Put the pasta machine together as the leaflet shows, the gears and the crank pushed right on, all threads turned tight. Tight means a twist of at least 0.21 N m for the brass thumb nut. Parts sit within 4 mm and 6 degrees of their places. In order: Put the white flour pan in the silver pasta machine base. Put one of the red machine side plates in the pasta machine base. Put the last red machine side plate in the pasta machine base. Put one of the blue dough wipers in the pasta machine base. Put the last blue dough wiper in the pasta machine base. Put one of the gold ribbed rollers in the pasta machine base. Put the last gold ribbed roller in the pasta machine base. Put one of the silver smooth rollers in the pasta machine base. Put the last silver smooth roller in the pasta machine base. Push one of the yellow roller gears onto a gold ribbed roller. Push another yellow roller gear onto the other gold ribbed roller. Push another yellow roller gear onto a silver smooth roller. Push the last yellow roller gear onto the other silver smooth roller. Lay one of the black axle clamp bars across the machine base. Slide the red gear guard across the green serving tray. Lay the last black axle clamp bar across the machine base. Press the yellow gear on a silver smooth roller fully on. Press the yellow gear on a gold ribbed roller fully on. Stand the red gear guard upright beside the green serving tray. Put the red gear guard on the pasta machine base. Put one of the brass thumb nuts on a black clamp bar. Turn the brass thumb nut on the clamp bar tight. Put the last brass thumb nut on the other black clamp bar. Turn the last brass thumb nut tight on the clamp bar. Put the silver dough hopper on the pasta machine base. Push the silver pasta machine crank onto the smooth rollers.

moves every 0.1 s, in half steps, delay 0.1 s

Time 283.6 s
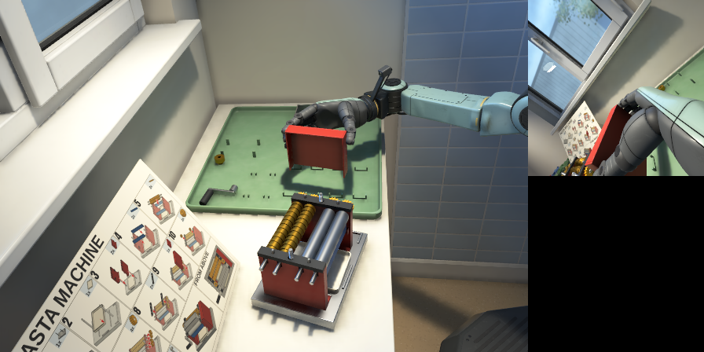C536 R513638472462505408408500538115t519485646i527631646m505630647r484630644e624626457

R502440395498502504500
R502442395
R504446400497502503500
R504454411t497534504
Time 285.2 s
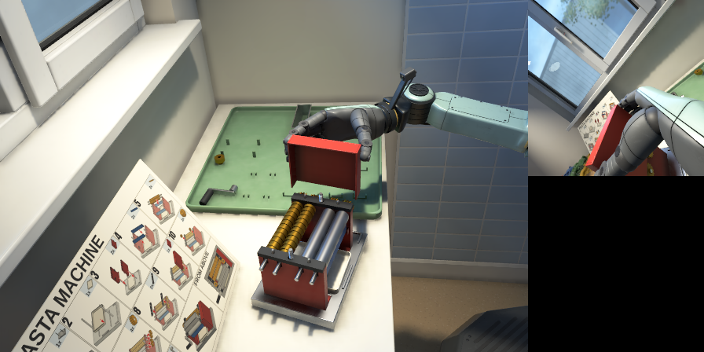C536 R514622434460503409408499540115t518484646i527631646m505630647r484630644e642630438

R502520501
R500538500498500499500
R499556502496502500500
R499566502
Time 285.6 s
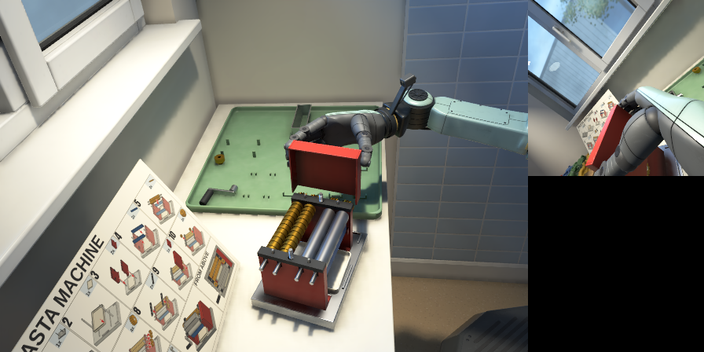C536 R514627434460502408408499540115t518484646i527631646m505630647r484630644e642630438

R499572502
R499570502498500499500
R499560502
R500542500
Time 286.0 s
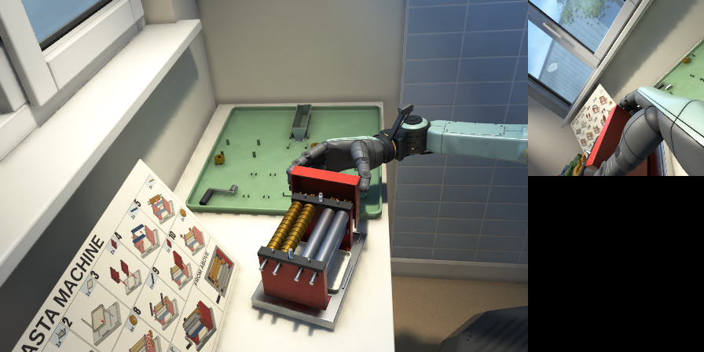C536 R514642435459500409409500541115t518484646i527631646m505630647r484630644e641630439

R500524500501502498500
R500512500
Rt501533504m501487502r500492502
hold
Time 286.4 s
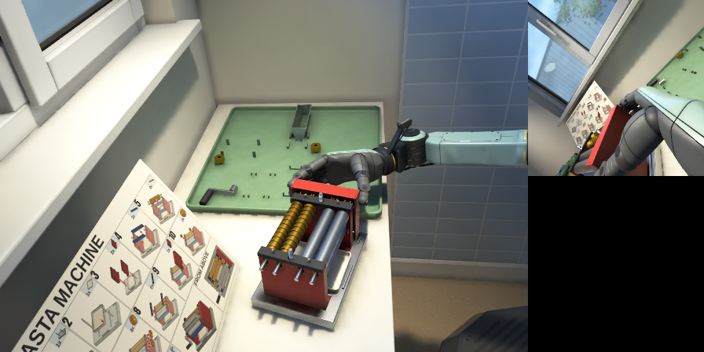C536 R513649435458500409409500542115t518484646i527631646m505630647r484630644e640630440

hold
hold
R503500499
hold
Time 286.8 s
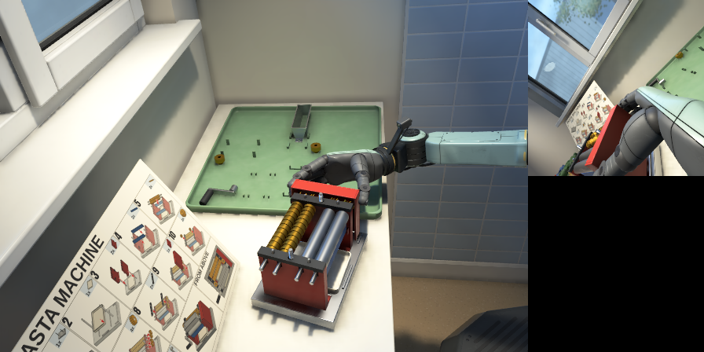C536 R513649435458500409409501542115t519484646i527631646m505630648r484630644e640630440

R501504498
R501506498
R500508500
R500508500
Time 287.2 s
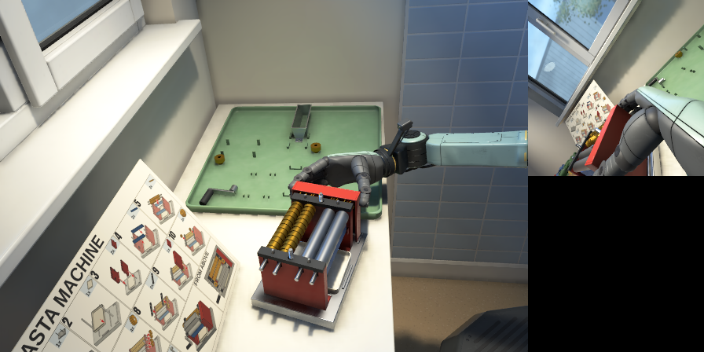C536 R514650435458500409409501542115t519484646i527631646m505630648r484630644e640630439

R500506500t498533503i499477505
hold
R503504499t495533503r501493502
hold
R500500500t493532503i500476506r501492502
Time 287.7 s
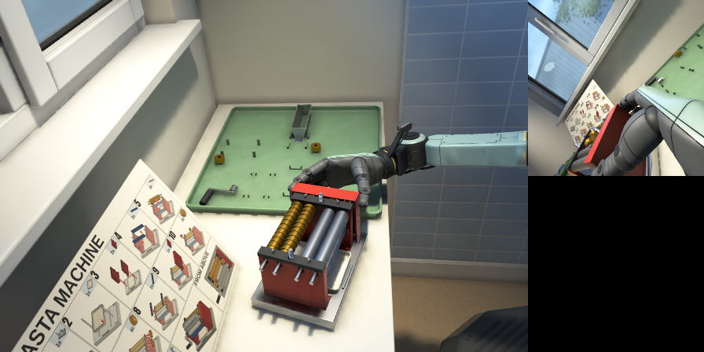C536 R514651435458500409409501542115t522485646i527631646m505630648r484630644e640630440

hold
hold
Rt492532503
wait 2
Rt491532503m502487502
R500500500
R497500501
hold
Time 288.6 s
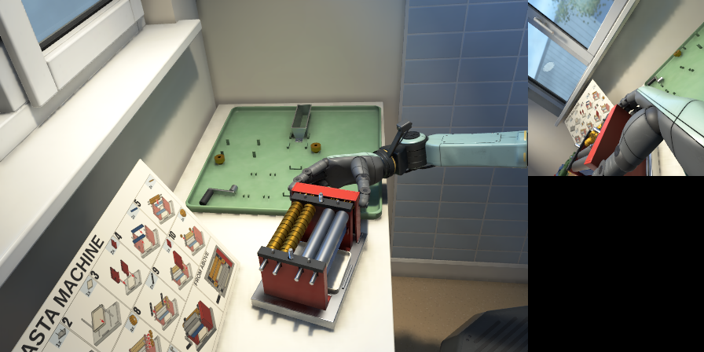C536 R514651435458500409409501542115t520485646i527631646m506630648r484630644e640630440

R497502501
R500502500
Rt491532503i500476506
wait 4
R497502501t490532502r501492502
hold
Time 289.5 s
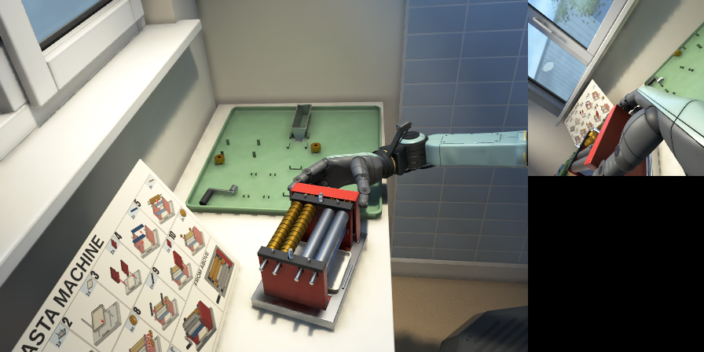C536 R513651435458500409409502542115t520484646i527631646m506630648r484629644e639630440

R497502501
hold
R500502500
hold
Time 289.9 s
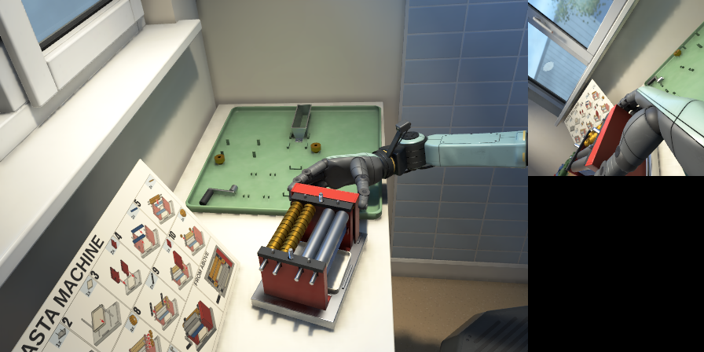C536 R513651435459500409409501541115t517485646i528630646m506630648r485630644e639630440

hold
Rt495531503
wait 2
R500500500500500500500
hold
Rt497531503m500487501
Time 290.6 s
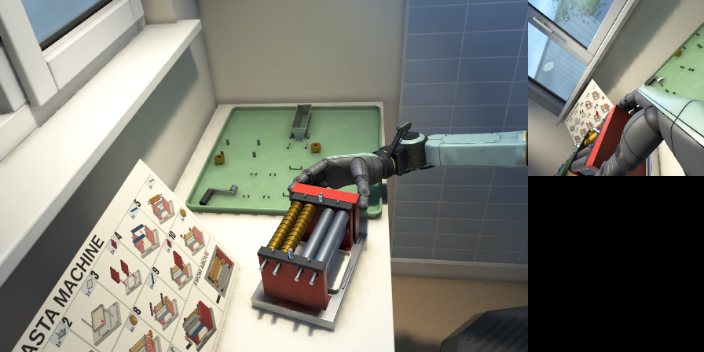C536 R513651435459500409409502541115t517484646i528630646m506630648r485630644e639630440

hold
Rt498519503i499486504m500492501r500495502
Rt499503501i500498501m500499501r500499500
R499502502t500499500i500501500m501500500r500500499
R499502502501500503500t500499500m500501500r500501499
R500500500t500501500i500500499m500501499
Rt499501499i500500499m500501499r500502499
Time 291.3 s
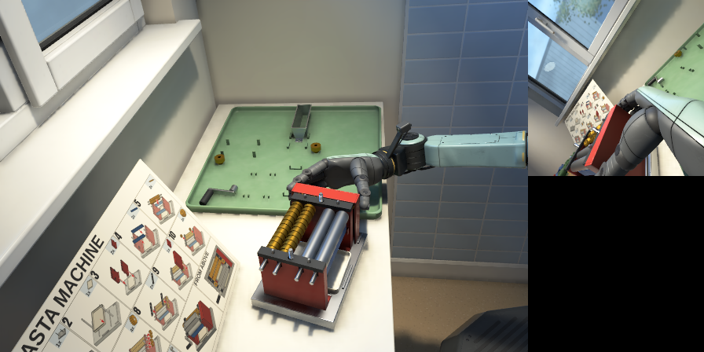C536 R513651435459500409409500541115t518481645i528632646m506632648r485632643e639630440

R501500503t499497497i500504497m500504497r500504498
R503500508t500495496i500505496r500505497
R508498518t502495497i499503498m499503498r499503498
R516496535t502498499i499500500
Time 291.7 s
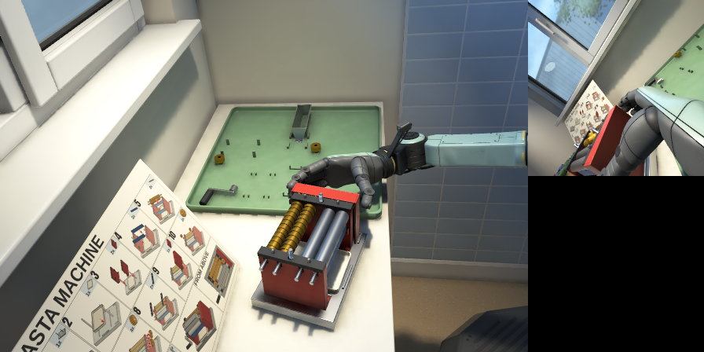C536 R514651436458500409409500542115t517478642i528636643m506635645r485636641e639630440

R521494543
R517494537t501501501
R512498524
R504500510
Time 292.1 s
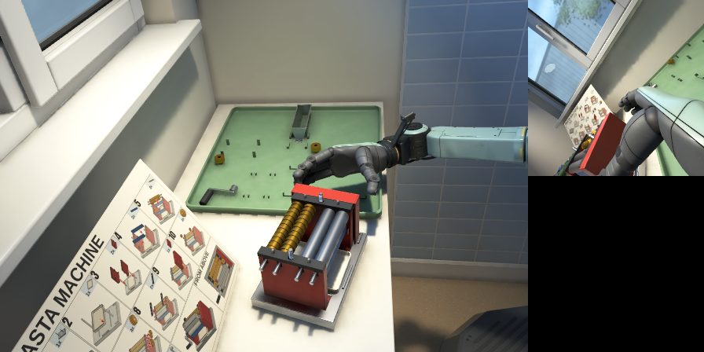C536 R518650444458500409409500542115t519477642i527635643m506636645r484636640e639630441

hold
hold
Ri500499500
Ri499498501m500495500r500499500
Rt500503502i497496502m499469499r500483503
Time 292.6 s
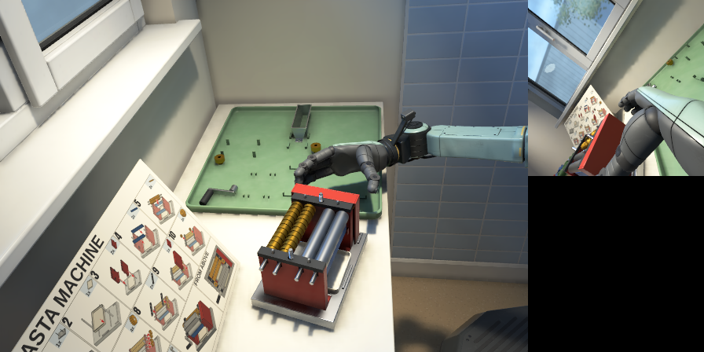C536 R518650445459500409409500541115t519478642i527634643m506635645r484636640e639630441

Rt500506504i494493504m500437482r500445495
Rt500509505i494492504m502429460r502419463
Rt501509504m503453451r502434444
Rt500504502m502479464r503469452
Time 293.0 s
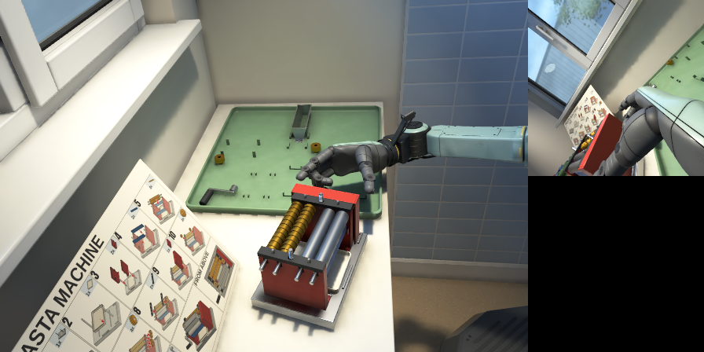C536 R518650445459500409409500541092t519484646i521627647m506564617r484563621e639630441

hold
Rm500497494r501499492
Rr500500493
Rt500504501i499497501
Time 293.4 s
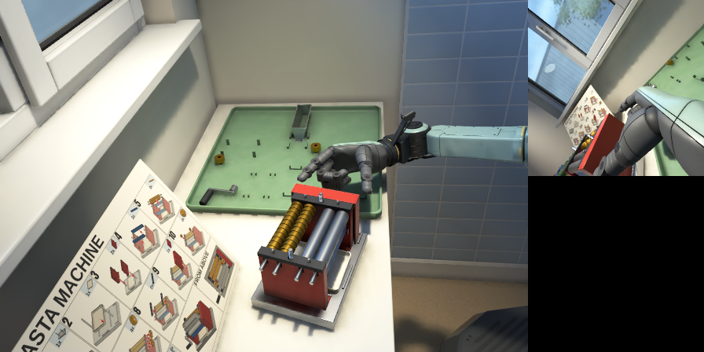C536 R518650445459500409409500541083t519487647i520626648m508552591r487548584e639630441

R497500503504498500500t500509501i499490502m500500499
R494502504509496499500t500511501i499487502
R489506511519492501500t500511501i500486501
R482510518532486502500t500511500i500489500
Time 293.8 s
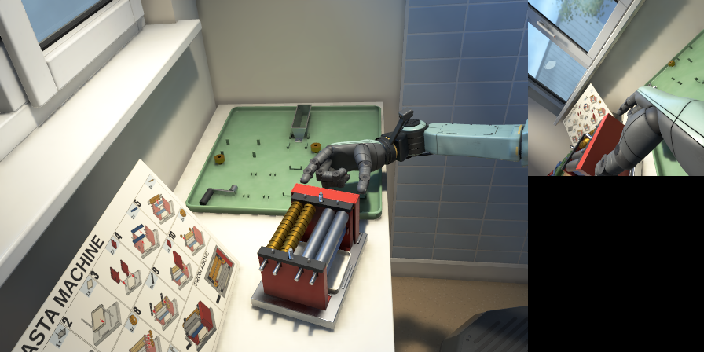C536 R517651446461505408408498539067t519497649i519614650m508552590r486548580e638630442

R476514527540480501500t500511500i500490500
R477516536547478502500t500511500i500490500
R478516543549478501500t500510500i500490500
R480514548551478502500t500511500i500490500
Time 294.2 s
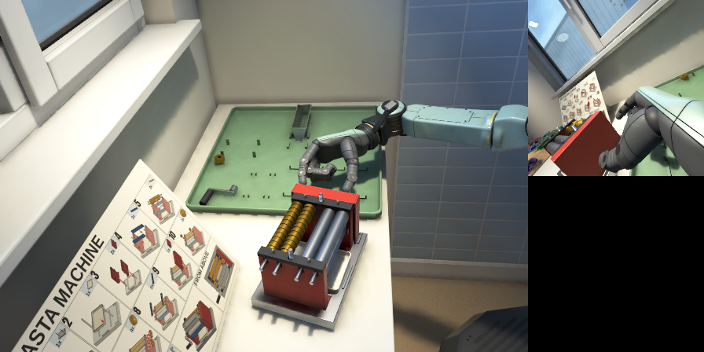C536 R513655452474534410404486523047t519510649i519600650m508552590r486548580e627628450

R484514554550476503500t500510500i500489500
R486514561549476503500t500510500i500489500
R487512568549478501500t500509500i500494500
R491508574551478502500t500510500i500494500
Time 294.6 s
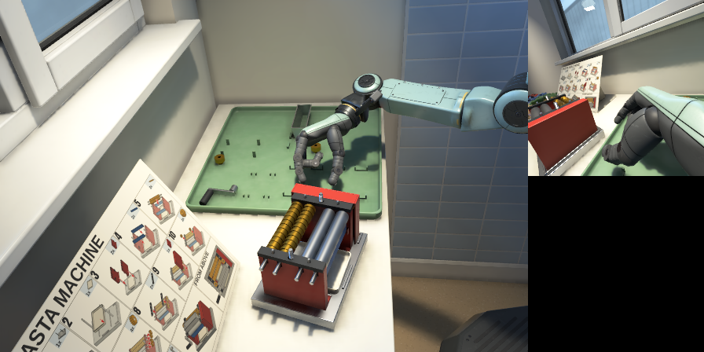C536 R510660466488565425402480498029t519522649i519588650m508552589r486548580e615623460

R497504581551478502500t500502499i500494499
R500500584549478501500t501512497i502481496m500500497r500501497
R504494590549478503500t500501500i500498500m500501500r500501500
R507490594549476503500t500503500i500497500r500500501
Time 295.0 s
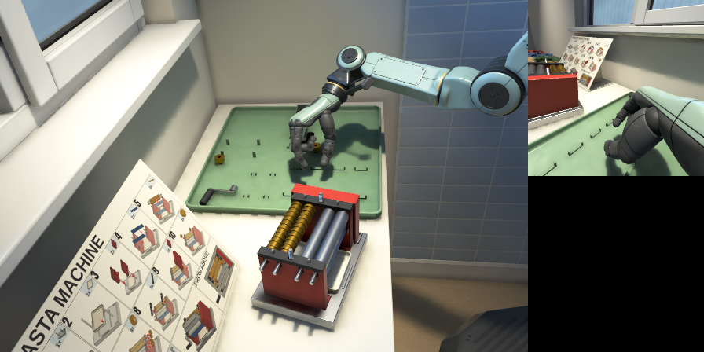C536 R510662485497588453405483475013t520532647i521575648m508552588r486549578e606617469

R511488593549476501500t501512498i501491498m500500499r500500499
R515484595549478503500t500499501i500504501m500500501r500499501
R515488584542482502500i499507501
R513498564532486500500
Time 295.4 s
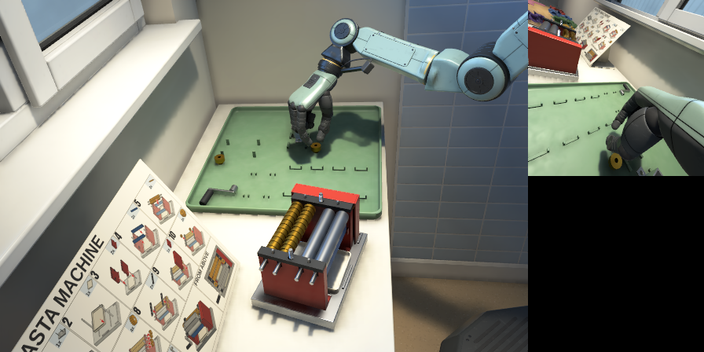C536 R512660508500599488411494455009t520536648i521575649m508552588r486548579e601612476

R509508541520492499500
R506512518509496499500
R501510503
hold
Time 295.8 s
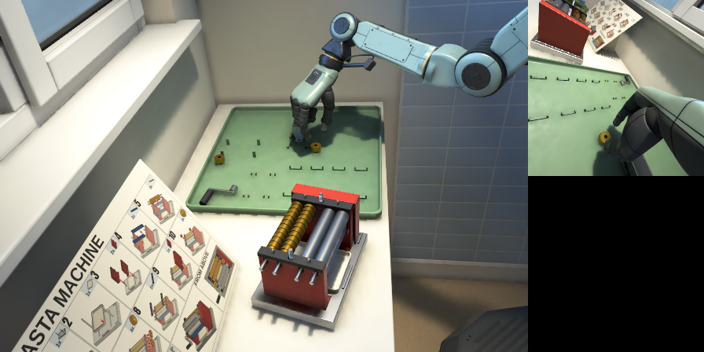C536 R514661516500600500414500449018t519531649i520582650m508553589r486548580e601610478

R500502500
hold
hold
R500502500
R500512500500502500500
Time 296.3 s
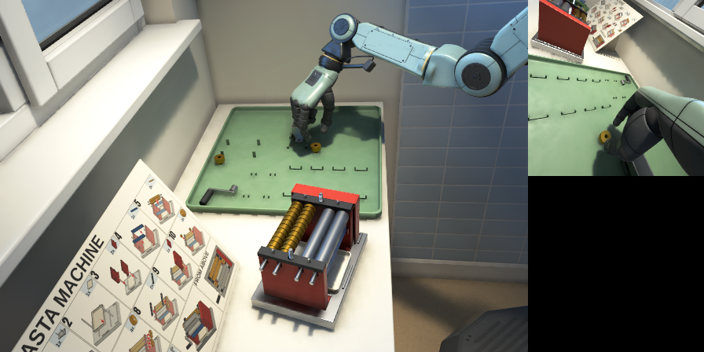C536 R514662516500600500414500449018t519531649i520582650m508553589r486548580e601610478

R498524499500504500500
R498538499500504500500
R498546499501506503500t500504500i500498500
R500536500t500507500i500495500
